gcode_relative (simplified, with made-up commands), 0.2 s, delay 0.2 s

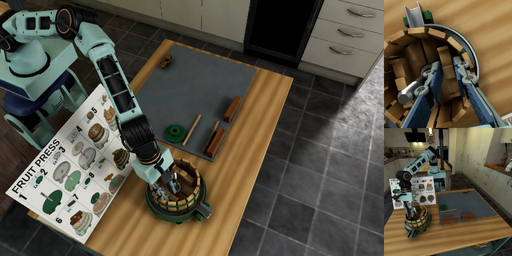R 720 -206 988, 25 -7 -97, -22 -97 1, 22. Base. Camera 948 -500 1867, -25 51 -82, 90 43 0

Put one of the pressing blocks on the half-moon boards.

G91 G1 X-0.1 Y-0.1 Z7.7
